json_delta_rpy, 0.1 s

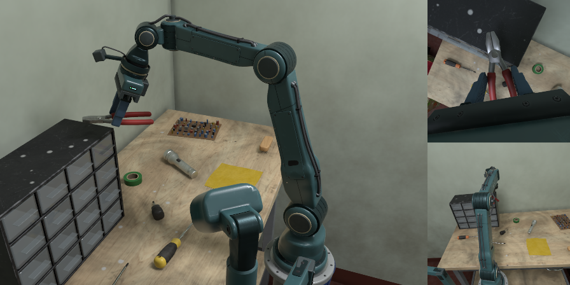R 493 16 357, 37 20 -91, 60 -80 7, 48. Camera -58 804 804, 30 -82 -49, -94 -35 1

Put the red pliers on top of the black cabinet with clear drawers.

{"arm": {"position": {"x": 17.5, "y": 17.7, "z": 0.3}, "rotation": {"roll": 0.3, "pitch": -0.6, "yaw": 0.3}, "grip": 0.34}}
